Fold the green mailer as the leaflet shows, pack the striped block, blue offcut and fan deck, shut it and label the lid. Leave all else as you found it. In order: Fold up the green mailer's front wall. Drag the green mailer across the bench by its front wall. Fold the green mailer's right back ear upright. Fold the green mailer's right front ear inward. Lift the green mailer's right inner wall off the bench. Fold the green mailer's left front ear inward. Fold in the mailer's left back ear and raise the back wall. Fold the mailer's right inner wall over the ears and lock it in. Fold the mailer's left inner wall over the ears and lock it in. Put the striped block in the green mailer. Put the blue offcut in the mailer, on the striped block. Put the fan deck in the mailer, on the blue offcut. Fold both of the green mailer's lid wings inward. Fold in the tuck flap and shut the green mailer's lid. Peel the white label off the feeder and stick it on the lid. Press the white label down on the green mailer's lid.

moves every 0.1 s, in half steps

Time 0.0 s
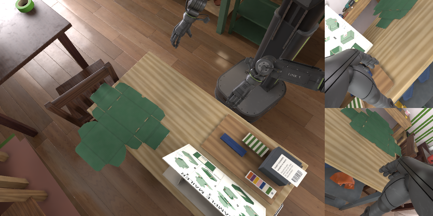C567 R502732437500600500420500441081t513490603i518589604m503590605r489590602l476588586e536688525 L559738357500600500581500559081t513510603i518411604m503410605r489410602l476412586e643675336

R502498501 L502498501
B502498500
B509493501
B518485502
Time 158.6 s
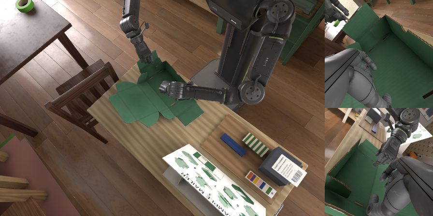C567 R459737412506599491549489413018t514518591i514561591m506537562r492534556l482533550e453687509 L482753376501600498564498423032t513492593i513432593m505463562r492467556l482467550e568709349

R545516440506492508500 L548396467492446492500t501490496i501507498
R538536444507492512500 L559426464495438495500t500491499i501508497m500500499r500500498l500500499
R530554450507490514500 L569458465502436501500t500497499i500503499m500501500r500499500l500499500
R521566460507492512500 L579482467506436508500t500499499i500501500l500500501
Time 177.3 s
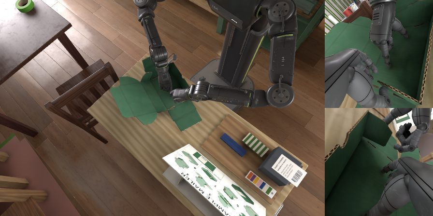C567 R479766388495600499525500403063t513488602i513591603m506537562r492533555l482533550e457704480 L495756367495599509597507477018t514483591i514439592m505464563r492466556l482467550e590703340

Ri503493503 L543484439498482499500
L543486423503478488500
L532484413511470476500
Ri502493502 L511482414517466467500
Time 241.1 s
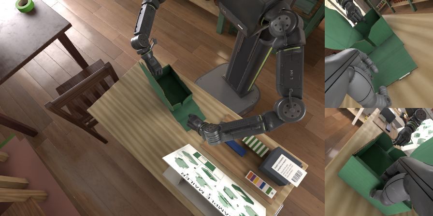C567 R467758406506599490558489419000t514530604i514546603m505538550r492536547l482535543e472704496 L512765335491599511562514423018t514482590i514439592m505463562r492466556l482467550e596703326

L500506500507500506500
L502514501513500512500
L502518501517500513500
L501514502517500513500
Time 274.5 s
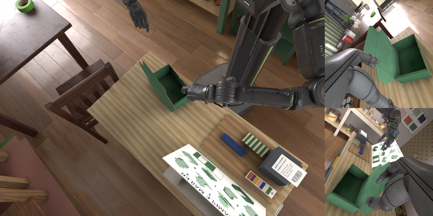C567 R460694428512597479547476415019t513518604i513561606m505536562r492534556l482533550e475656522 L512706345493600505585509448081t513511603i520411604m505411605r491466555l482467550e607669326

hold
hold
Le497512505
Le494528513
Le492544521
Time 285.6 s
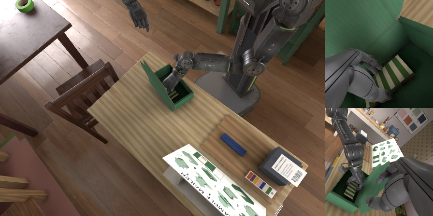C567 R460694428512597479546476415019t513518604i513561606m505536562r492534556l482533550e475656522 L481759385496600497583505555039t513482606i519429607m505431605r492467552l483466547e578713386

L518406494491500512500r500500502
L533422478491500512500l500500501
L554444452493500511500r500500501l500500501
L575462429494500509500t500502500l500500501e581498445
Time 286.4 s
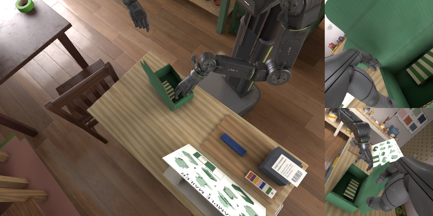C567 R460694428512597479547476415019t513518604i513561606m505536562r492534556l482533550e475656522 L501742366488599492582515556068t513501605i520420606m506421605r492467555l482467550e601712371

L620492375510490484500
L623494373510490486500
L623498372507488489500
L626504370503488495500
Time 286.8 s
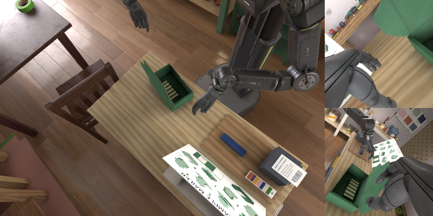C567 R460694428512597479546476415019t513518604i513561606m505536562r492534556l482533550e475656522 L522741344496600497579505561068t513501605i520420606m506421605r492467555l482467550e618702359

L626512368501486498500e604414451
L626520368498486499500
L616528378498486499500
L598532396498490499500
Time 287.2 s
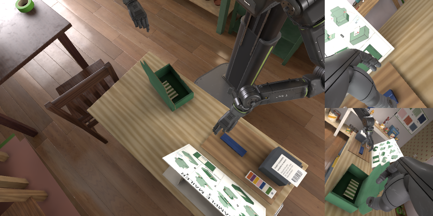C567 R460694428512597479547476415019t513518604i513561606m505536562r492534556l482533550e475656522 L543744322496600498574504567068t513501605i520420606m506421605r492467555l482467550e635688352

L574538418498492499500
L551542441
L531550461
L519556476
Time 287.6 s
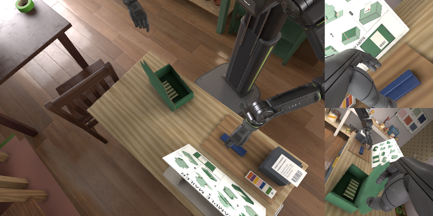C567 R460694428512597479547476415019t513518604i513561606m505536562r492534556l482533550e475656522 L553751310497600497572504569068t513501605i520420606m506421605r492467555l482467550e639683350

L512550487
L507532496
hold
hold
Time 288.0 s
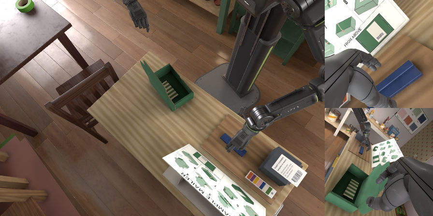C567 R460694428512597479547476415019t513518604i513561606m505536562r492534556l482533550e475656522 L554758308497600497572505569068t513501605i520420606m506421605r492467555l482467550e637686352

hold
L502500501t500498500i500501500m500503500
Lt500492500i500507500m500509500
L502504501t500488500i500510500m500512500
L502506501t500489500i500510500m500507500
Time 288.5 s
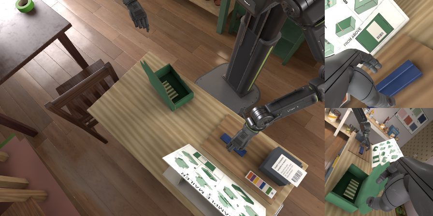C567 R460694428512597479547476415019t513518604i513561606m505536562r492534556l482533550e475656522 L555758308497600497572505570054t513494605i520427606m505429605r492467555l482467550e637686352

L502508501499502502500t500496500i500504500m500505500
L502510501t500497500i500504500
L501512502t500498500i500501500
L501516502t500490499i500505499m500505499r500499499l500500499
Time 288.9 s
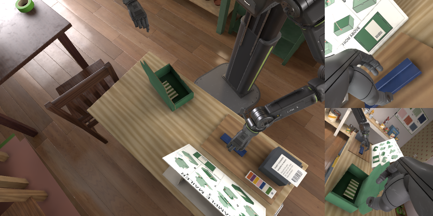C567 R460694428512597479547476415019t513518604i513561606m505536562r492534556l482533550e475656522 L555760308496600497572505569043t513488605i520432606m505433605r492467555l482467550e637687352

L501518502t500499500i500501500m500501500r500500501l501500500
L502520501i500501500r500500501l500500501
L502516501l500500501
L502514501
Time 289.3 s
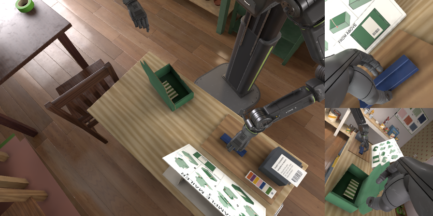C567 R460694428512597479547476415019t513518604i513561606m505536562r492534556l482533550e475656522 L555763308496600497572505569039t513486605i520434606m505435605r492466556l482467550e636689353

hold
hold
hold
hold
Lt500494500i500506500m500506500
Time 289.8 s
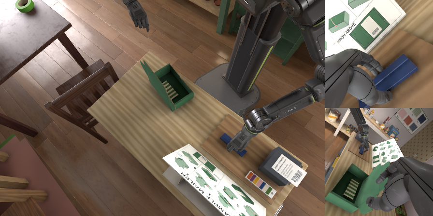C567 R460694428512597479547476415019t513518604i513561606m505536562r492534556l482533550e475656522 L555764308496600497572505569040t512487604i520434606m505435605r492466556l482467550e635689353

Lt500489500i500511500m500511500
Lt501495500i500502500m500501500r500500499
Lt501486498i500503499m500503499r500500498l500500498
Lt502478495i499506498m499506497r500500497l501500498
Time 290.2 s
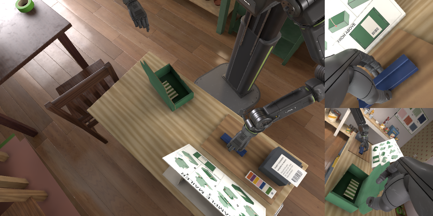C567 R460694428512597479547476415019t513518604i513561606m505536562r492534556l482533550e475656521 L555764308496600497572505569033t512484605i520439605m506439605r492466554l482467549e635689353

Lt502475493i499510497m499510496l501500498
Lt502475493i499511497m499511496r500500498l501500498
L502506501r500500498
L502506501r500500498l500500498
Lr500500498l500500498
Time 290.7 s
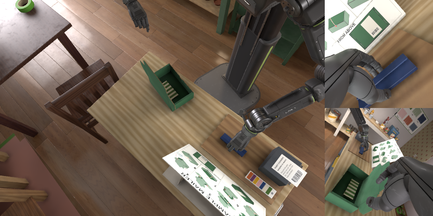C567 R460694428512597479547476415019t513518604i513561606m505536562r492534556l482533550e475656522 L555764308496600497572505569031t512483604i520439605m505440605r492466551l483467546e635689353

hold
Lr500500498l500500498
L502500501
L502490501
L502474501r499499499l500499499
L502456501
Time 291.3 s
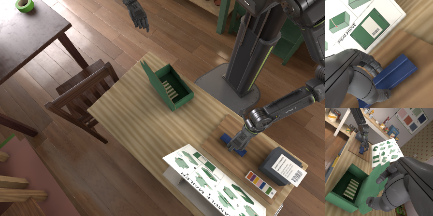C567 R460694428512597479547476415019t513518604i513561606m505536562r492534556l482533550e475656522 L555763308496600497572505569031t512483604i520439605m505440605r492466549l482467544e636688353

L501454502498500499500
L501468502m500511497r500499499l500499499
hold
hold
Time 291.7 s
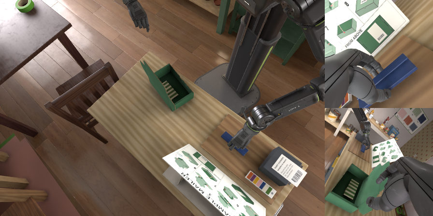C567 R460694428512597479546476415019t513518604i513561606m505536562r492534556l482533550e475656522 L555757308496600496572505569031t512483604i520439605m505439605r492465548l482466543e638686351

hold
hold
Lt502477493r500499499l500499500
L501496504
L493486511500502500500
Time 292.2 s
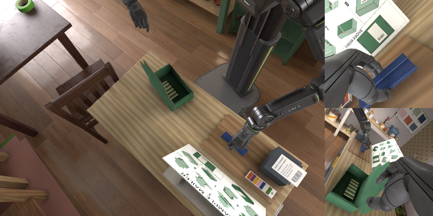C567 R460694428512597479547476415019t513518604i513561606m505536562r492534556l482533550e475656522 L555757308496600496572505569031t512482604i520439605m505439605r492464547l482465543e638685351

L484474521
L470466533500506500500e496496493
L458464547500506500500e489504495
L445464558500508500500
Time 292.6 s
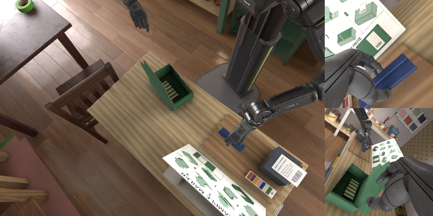C567 R460694428512597479547476415019t513518604i513561606m505536562r492534556l482533550e475656522 L550752313497600496574505567031t512482604i520439605m505439605r492464547l482465543e638685351

L435466565500508500500
L427468572500508500500
L421472578499510502500
L404474588496512507500
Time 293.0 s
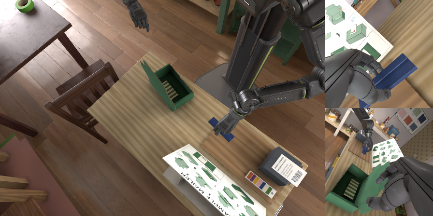C567 R460694428512597479547476415019t513518604i513561606m505536562r492534556l482533550e475656522 L540747323497600496577505564031t512482604i520439605m505439605r492464547l482465543e632691352

L388474601492512514500
L372476613487512519500
L367480624486512521500
L373488634489510518500
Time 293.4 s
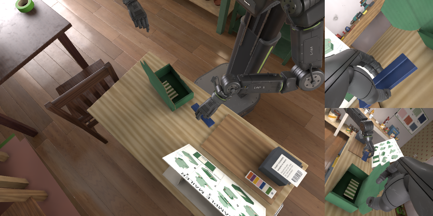C567 R460694428511597479547476415019t513518604i513561606m505536562r492534556l482533550e475656522 L517743342488599490580516557031t512482604i520439605m505439605r492464547l482465543e618704362

L386494639e399558585
L398498640496504507500e399546585
L406500636
L416502622
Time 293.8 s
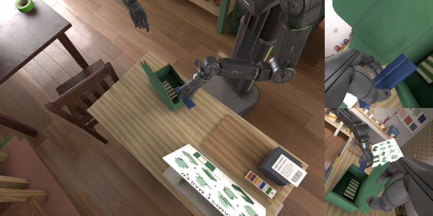C567 R460694428512597479547476415019t513518604i513561606m505536562r492534556l482533550e475656522 L498742366482598487581522554031t512482604i520439605m505439605r492464547l482465543e601713377

L427506603500502500500
L438518579505502495500
L446532556509502490500
L455548536512500485500
